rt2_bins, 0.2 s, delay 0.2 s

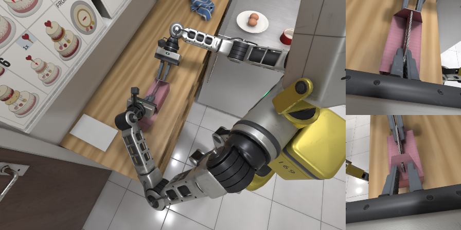R 491 77 102, -33 75 -57, 92 40 0, 18. L 449 174 84, 33 -75 -57, -92 -40 0, 4. Base. Camera 120 349 752, 28 -26 -93, -68 -73 0

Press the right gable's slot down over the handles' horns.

0 128 128 128 128 128 128 213 127 130 130 128 128 128 234 128 128 128
